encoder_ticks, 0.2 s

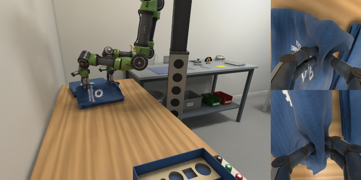R joints -38 3 96 -144 94 -81, 373 76 906, 4 -5 -100, 54 -84 6, 7, tips 0 -8 143, 12 16 146, -12 16 146. L joints 6 0 98 34 -72 127, 518 205 907, 2 -4 -100, 71 -70 4, 8, tips 0 22 144, 12 -2 147, -12 -3 146. Torso joints 748. Base. Camera -36 1163 1284, 18 -92 -35, -98 -19 0
1620,2087,3135,415,3116,1125,7,0,-8,143,12,16,146,-12,16,146,2119,2050,3168,2430,1226,3489,8,0,22,144,12,-2,147,-12,-3,146,748,0,0,2048

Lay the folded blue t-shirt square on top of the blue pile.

1638,2087,3148,413,3136,1118,0,0,10,134,12,1,140,-12,-1,140,2104,2062,3166,2426,1226,3508,0,0,0,136,12,16,137,-12,12,138,748,0,0,2048
